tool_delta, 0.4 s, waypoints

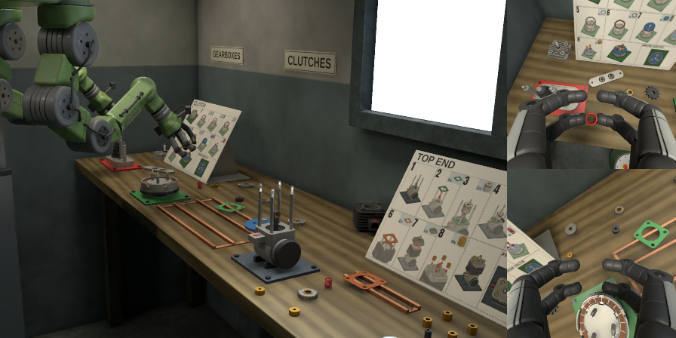R -203 383 1870, 56 79 25, 8 25 -97, 28, tips 19 -22 131, 18 22 131, -18 22 131, -18 -22 131. L -519 348 2207, 52 77 38, 59 0 -81, 11, tips 19 14 131, 18 -14 130, -18 -14 131, -18 14 131. Base. Camera 548, 0 23 97, 100 -1 0

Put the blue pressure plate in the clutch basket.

R547578550485480550501t500499500i500501500m500500500r500500500 L500500500500500500501t500500500i500500500m500504498r500496498 B500500500
